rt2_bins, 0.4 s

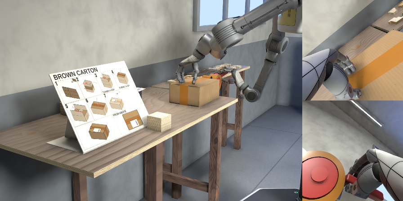R 291 -573 93, 82 -57 0, 0 0 100, 17, tips 15 30 134, 24 62 134, 7 64 135, -11 65 130. L 523 -237 120, 1 -1 -100, -83 56 -1, 47, tips 13 -19 134, 24 -82 135, 7 -82 135, -12 -83 131. Base. Camera 736 1703 485, -1 -97 -24, -100 1 0

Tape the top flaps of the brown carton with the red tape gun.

0 131 132 129 128 128 128 250 128 129 128 128 128 128 128 128 128 129 128 127 128 128 128 128 128 128 137 128 128 128 129 129 127 128 128 128 128 128 128 128 128 128
